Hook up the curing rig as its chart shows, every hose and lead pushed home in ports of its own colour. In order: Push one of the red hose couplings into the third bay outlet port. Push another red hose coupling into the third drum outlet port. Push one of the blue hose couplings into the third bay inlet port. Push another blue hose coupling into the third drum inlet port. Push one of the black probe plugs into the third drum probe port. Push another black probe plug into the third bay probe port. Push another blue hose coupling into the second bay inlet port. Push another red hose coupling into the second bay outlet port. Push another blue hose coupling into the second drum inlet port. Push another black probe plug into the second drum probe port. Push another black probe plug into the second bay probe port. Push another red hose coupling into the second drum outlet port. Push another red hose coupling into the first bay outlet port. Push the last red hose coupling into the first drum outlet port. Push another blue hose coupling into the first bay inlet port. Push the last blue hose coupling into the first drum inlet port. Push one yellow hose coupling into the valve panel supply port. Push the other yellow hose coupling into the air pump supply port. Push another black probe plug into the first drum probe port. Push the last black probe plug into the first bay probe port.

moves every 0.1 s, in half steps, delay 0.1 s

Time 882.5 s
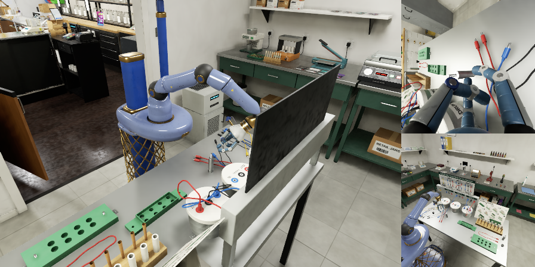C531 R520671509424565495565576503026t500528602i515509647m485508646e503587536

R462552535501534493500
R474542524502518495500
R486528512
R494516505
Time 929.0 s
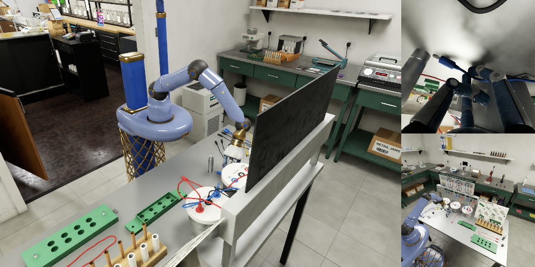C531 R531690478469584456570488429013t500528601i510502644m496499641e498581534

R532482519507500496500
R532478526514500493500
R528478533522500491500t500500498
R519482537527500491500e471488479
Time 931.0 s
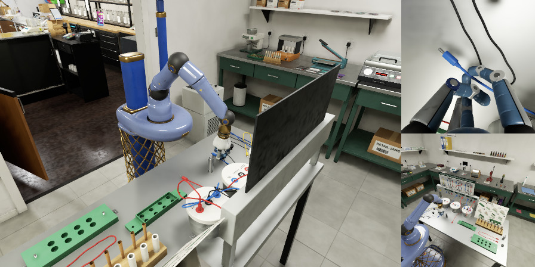C531 R524692513491599510569514429013t500528601i510502644m496498640e476571525

R498504501
R498502501
R498500501t500500498
hold
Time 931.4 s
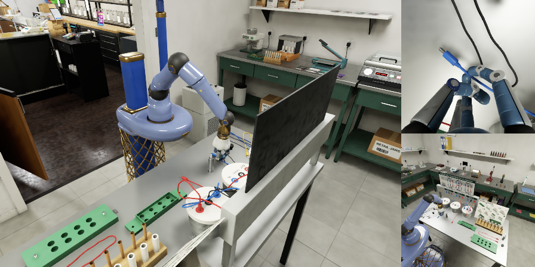C531 R523693513491599510569514429013t500528602i510502644m496498640e476571525

hold
hold
hold
Rt500500501i503506502m489510506
Ri504506502
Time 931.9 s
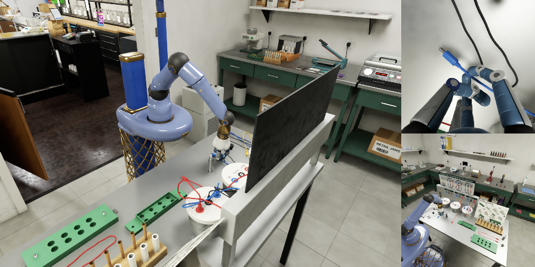C531 R523693513491599510569514429014t500528601i511503644m495500641e476571525

Rt500500502i504506503
Ri508507503m495504502
Ri510509504m493506503
Rt500500498i512510505m491507504
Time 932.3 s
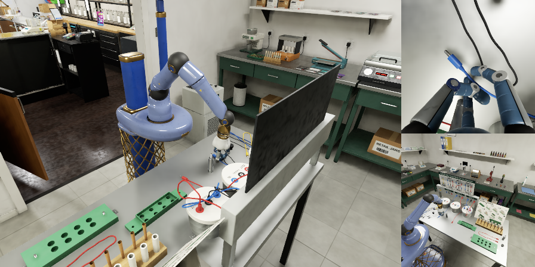C531 R523692513491599510569514429024t500528603i514508646m487507646e476571525

Ri511509505m490508504
Ri510507504m490507504
Ri508504504
Ri507502503m494503503
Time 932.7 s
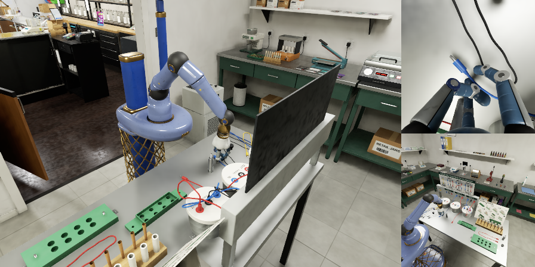C531 R523692513491599510569514429030t500528600i517511647m483511647e475571525

hold
hold
hold
hold
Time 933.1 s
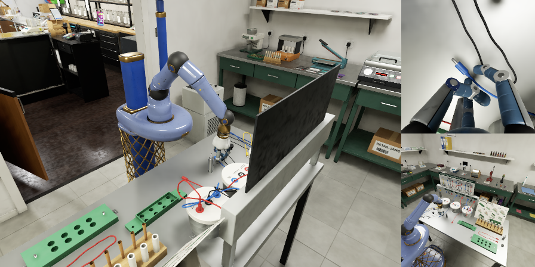C531 R523692513491599510569513429029t500528600i517510647m483510647e475571525

hold
hold
hold
hold
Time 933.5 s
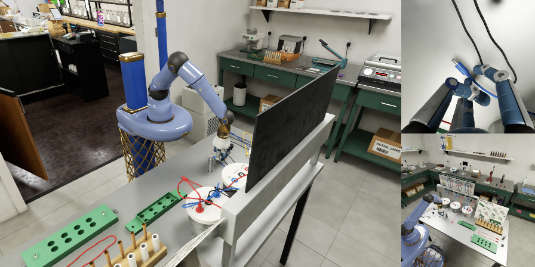C531 R523692513491599510569513429029t500528600i517510647m483510647e475571525

hold
hold
hold
R500504500
R500500500504498503500
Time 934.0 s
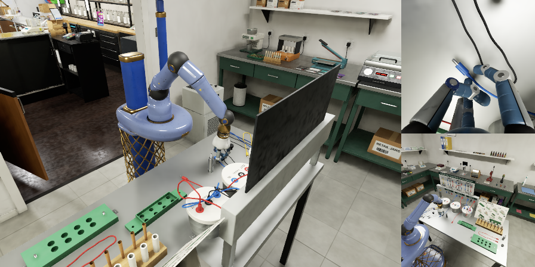C531 R523691513491599510569513429030t500528600i517511648m483510648e475571525

R502498499513498511500
R501500497523498522500t500500502i495497497m505497497e517548468
R503502496528498528500i489494495m510494495
R503502496529498530500m510493495
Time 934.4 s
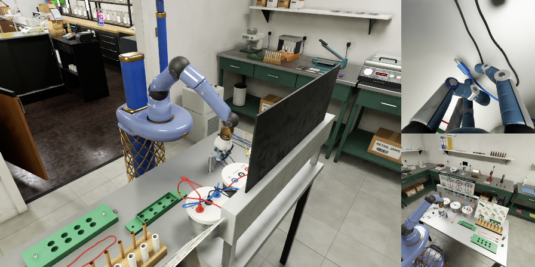C531 R523691513481596520567528431030t500528602i518510648m483510647e477575522

R503500496529498530500i494497497
R501500497529498530500
R501500497528498528500
R501500497527498526500
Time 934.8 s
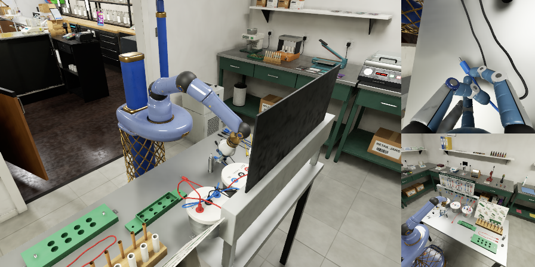C531 R523690513462584538560554441018t500528602i510506644m490505644e485590517

R499506498518498518500t500500498
R500510500
R498510501
R500508500
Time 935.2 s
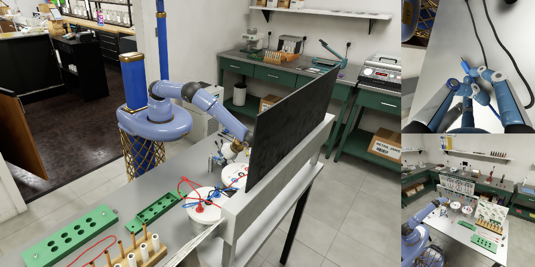C531 R523692513454576546554565447018t500528600i510506644m490505644e490601516

hold
Rt500500501
Rm500501500
Rt500500502
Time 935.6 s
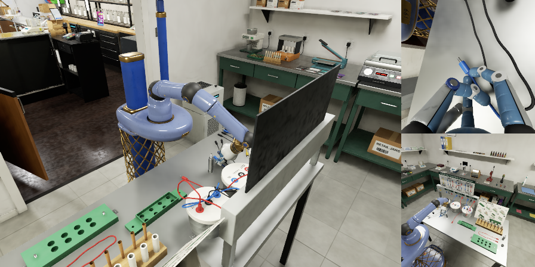C531 R523692513454576546554565447018t500528601i510506644m490504644e491602516

hold
R500504500
R500508500t500500498
hold
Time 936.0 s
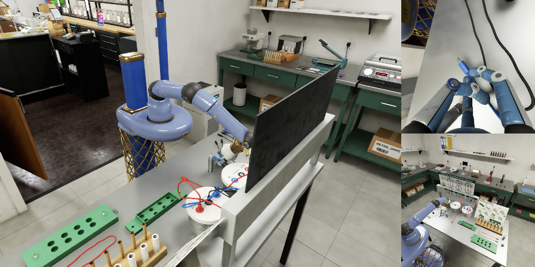C531 R523693512454576546554565447017t500528602i510504643m490504643e491602516

hold
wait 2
R498508501t500500501
R498510501m500503501
R498510501t500500502i500503501
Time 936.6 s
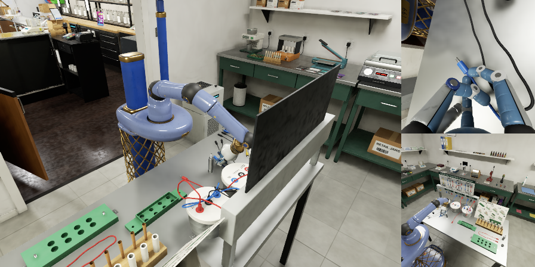C531 R523693512454576546555565447017t500528601i510502642m490502643e491603516

hold
hold
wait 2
R497502504
R497496504
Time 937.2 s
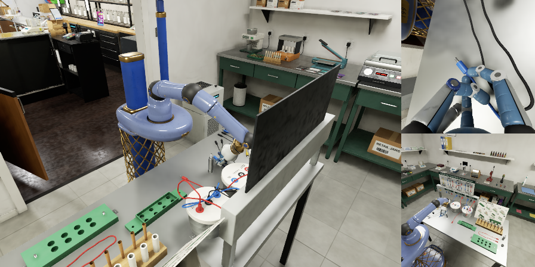C531 R524693512454576546555565447017t500528603i510502642m490501642e491602516

hold
Rt500500499
Ri500501500m501501500
Ri499500500
Rt500500501
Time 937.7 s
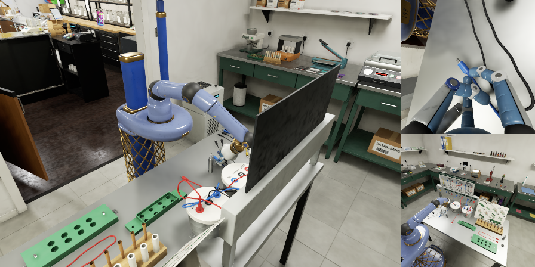C531 R523692513454576546554565447018t500529602i510505643m490504643e491602516

hold
Rt500499498i489495495m511496496
Ri485493490m515494490
hold
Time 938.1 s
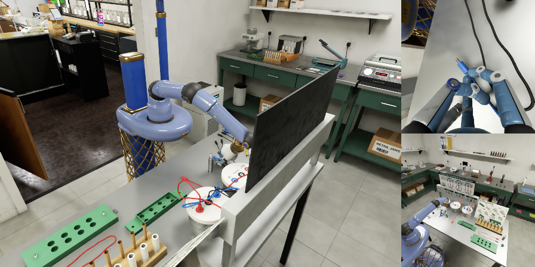C531 R523693513454576546554565447014t500528600i508502643m492502643e491602516

Ri487497492m513497492
Rm512500494
Rt500500501i488499493
hold
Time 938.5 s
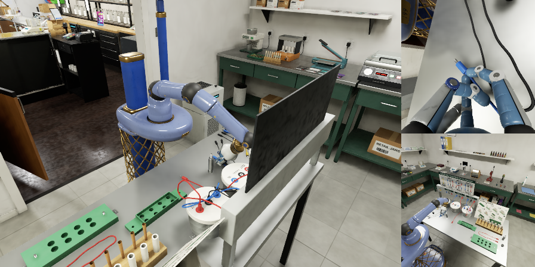C531 R523693513454576546554565447013t500528600i508500642m492500641e491602516

hold
hold
hold
hold
Rt500500499i507504501m493504501
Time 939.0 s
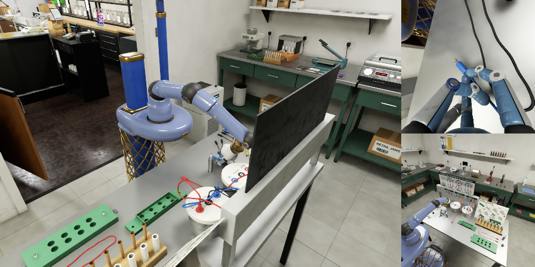C531 R523693513454576546554565447013t500528601i509500642m492500641e491602516

Ri507504499m493504499
Ri507504499m493504499
Ri508505501m492506501
Rt500500501i503504504m497504504
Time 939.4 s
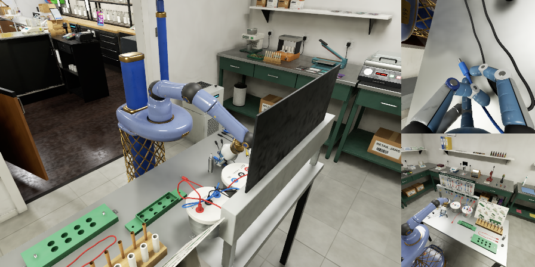C531 R523693513454576546554565447023t500528600i515504641m486504641e491602516

Ri498502503m501502503
Rt500501502i493501502m508501502
Ri490502501m511502501
Ri490503501m511503501
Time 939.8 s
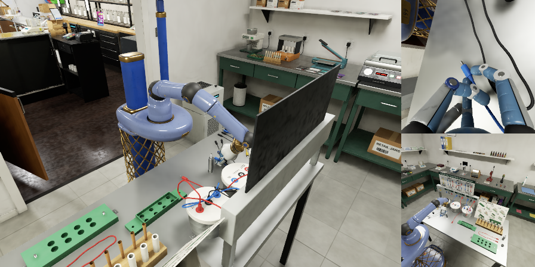C531 R523692513454576546554565447021t500528602i513505644m488505644e491602516

Ri493506502m506506502
Ri497509503m501510503
Rt500500499i501512502m496512502
R498506501t500499498i505514501m495513501
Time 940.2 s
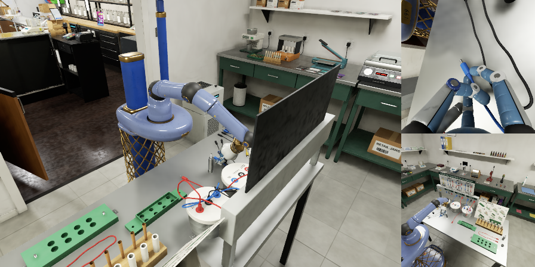C531 R523692513454576546554565447020t500529602i511506646m489506646e491602516

R497502499i504512499m496511499
R499496498i505511500m495510500
R501494497t500500501i508509501m491508501
R502496499i510504503m489503503
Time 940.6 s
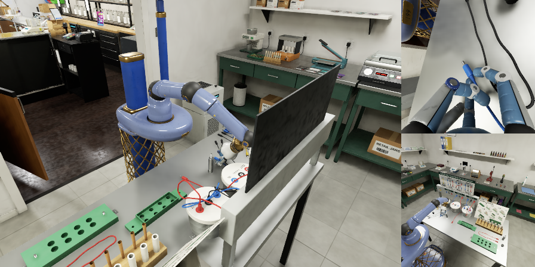C531 R523691513453576546554565447030t500528600i515514644m485514644e490601516

hold
hold
hold
R503502492
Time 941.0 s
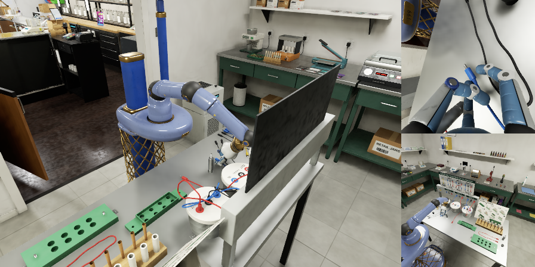C531 R523690512454576546554565447036t500528601i520514646m478513646e490601516

R504502487
R503506489
R502512495
hold
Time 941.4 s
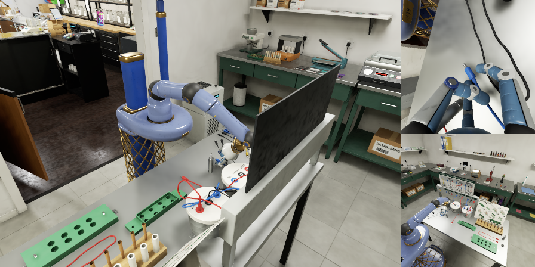C531 R524691511454576546554565447036t500528601i522512646m478512646e491602516

R500510500t500501501
hold
hold
hold
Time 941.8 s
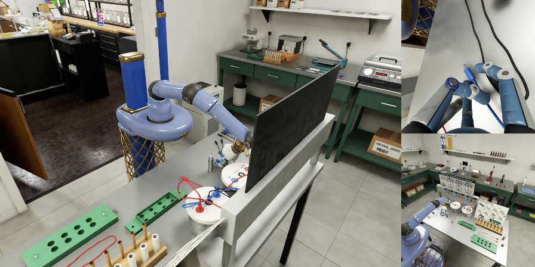C531 R524691510454576546555565447036t500529602i522510646m478510645e491603516

Ri492498501m509498501
Ri490497500
Ri492498501
Ri499501502m501502502
Ri504502503m496503503
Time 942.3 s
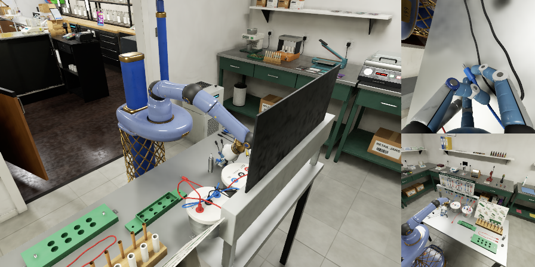C531 R524692511454576546554565447023t500529602i514506646m486505646e491603516

Ri506503504m494503504
Ri507503504m493503504
hold
hold
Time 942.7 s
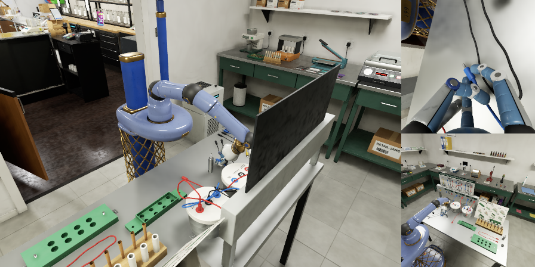C531 R524691511454576546554565447025t500529603i516505648m484504648e491603516

hold
Ri499505499m501505499
Ri499510498m502510498
Ri499515498m502514498
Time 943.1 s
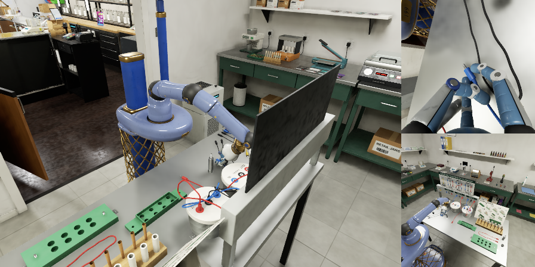C531 R524692511453576546554565448026t500529602i516505647m484505647e491603516

Ri499515498m502514498
Ri500515500m500514500
Ri501512503m498511503
hold
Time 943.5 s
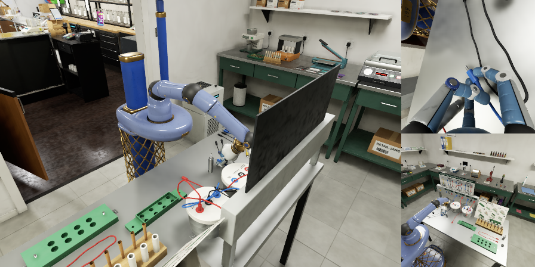C531 R524691511453576546554566448027t500529602i514512644m487512643e491603516

hold
hold
Ri502496502m498496502
Ri502492502m497491502
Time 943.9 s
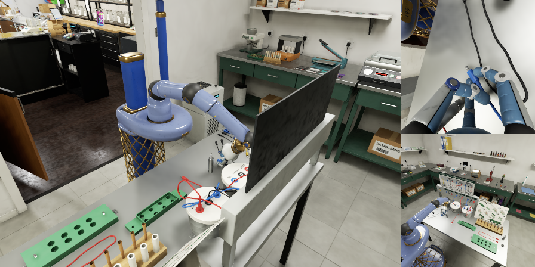C531 R524691511454576546554565448027t500529602i513512645m487512645e491603516

Ri501488501m497488501
Ri501492502m498491502
Ri501500502m499499502
Ri500506501m501506501
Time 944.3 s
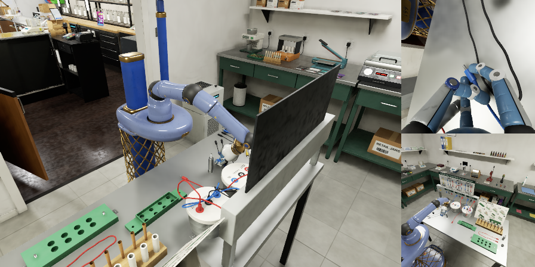C531 R524692511454576546554565447025t500529603i516501648m483500647e491603516

Ri503509499m498510499
Ri502514499m498513499
Ri501516499m499516499
Ri501516499m499516499
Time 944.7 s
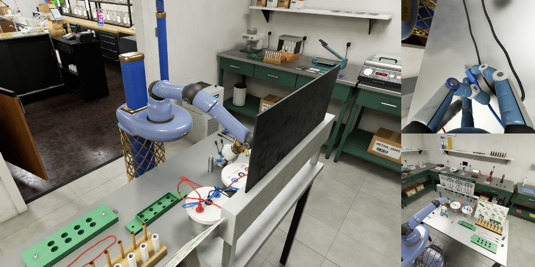C531 R524692511453576546554566448027t500529602i515509645m485508645e491603516

Ri504517500m496517500
Ri508515503m492515503
Ri508510504m492510504
hold
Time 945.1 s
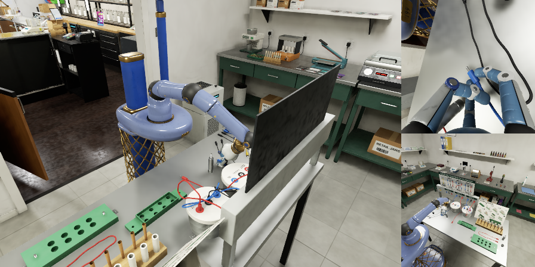C531 R524691511453576546554565447031t500529602i515514643m485514643e491603516

hold
hold
R500504500
R501500497
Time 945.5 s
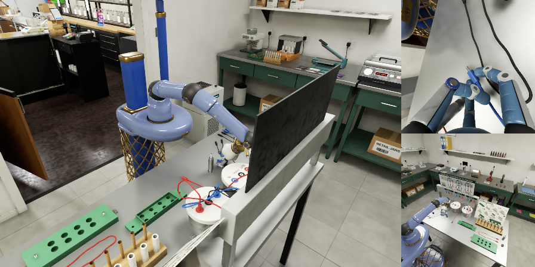C531 R524691511454576546554565447031t500529602i515514643m485514643e491603516

R506500495
R511502490
R514504488i500492502m500491502
R514506488i499486501m501485501
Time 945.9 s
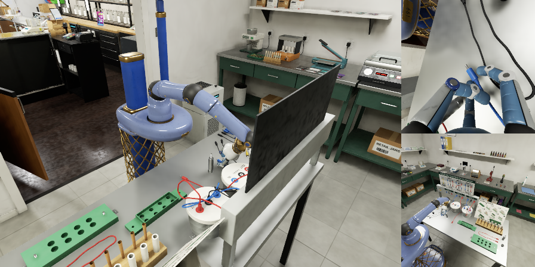C531 R526690509454576546554565447036t500529603i519515646m481515646e493605516

R516504487i500484501m500484501
R515500490i498493500m501495500
R510500493i499504500m501505500
Ri499508500m501508500
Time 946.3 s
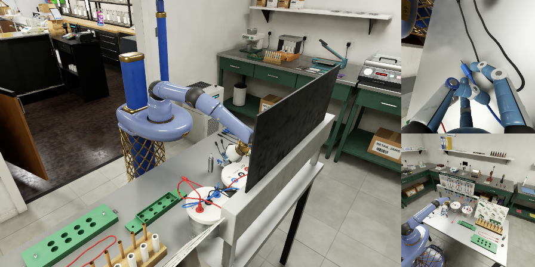C531 R529691507453576546554565447028t500529602i518503647m482504647e495609517

R497500499i500507500m500506500
R496500500
hold
R497500499m500501500
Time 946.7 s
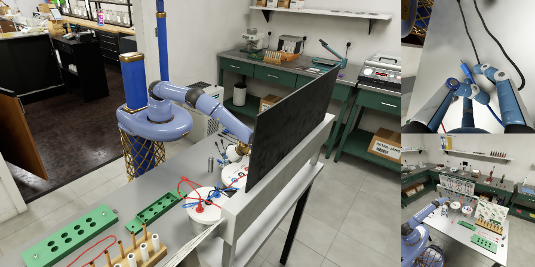C531 R528691507454576546554565447030t500529602i518509647m482510647e495608517

hold
hold
Ri498500500m501500500
Ri495498500m504498500
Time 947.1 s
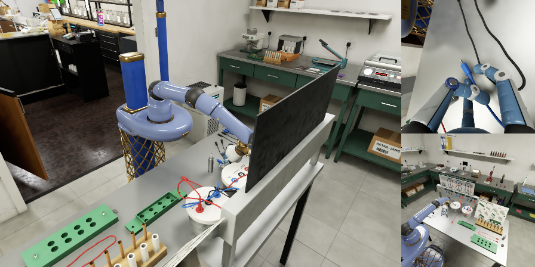C531 R528691507454576546554565447030t500529602i518509647m482510647e494608517

hold
hold
hold
hold
